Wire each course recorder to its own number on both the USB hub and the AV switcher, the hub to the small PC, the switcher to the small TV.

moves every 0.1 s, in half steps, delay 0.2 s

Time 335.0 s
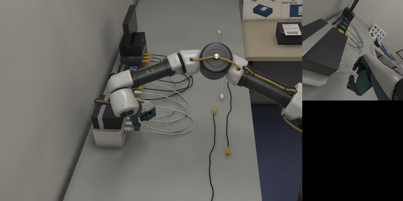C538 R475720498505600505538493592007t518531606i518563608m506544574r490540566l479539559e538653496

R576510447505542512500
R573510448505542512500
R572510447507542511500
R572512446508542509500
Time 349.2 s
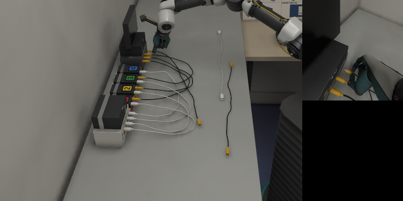C538 R482730640465592483512522597000t518537606i520555608m507546562r490544555l478543550e573657618

R498494499
R498496499
R496494499
R498494499t502515491i503483486m500499501l501499501
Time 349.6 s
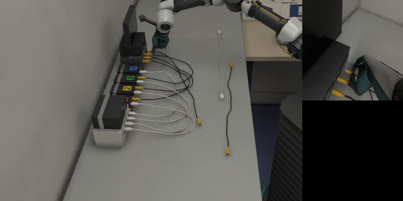C538 R481730640465592483512522597000t518537606i520556608m507546562r490544555l478543550e571657616

Rt503518489i504480484
Rt504521487i505478481
Rt504524484i506476478
Rt505526482i507474476
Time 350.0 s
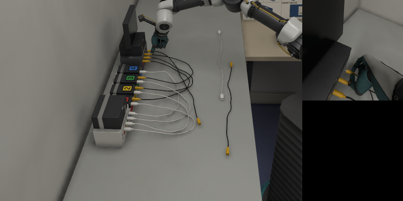C538 R480730640465592483512522597000t517537606i519556608m507545563r490544556l478542551e571657616

R501496498t505527480i507474474
R496496499
R492496499i507473474
R492496499
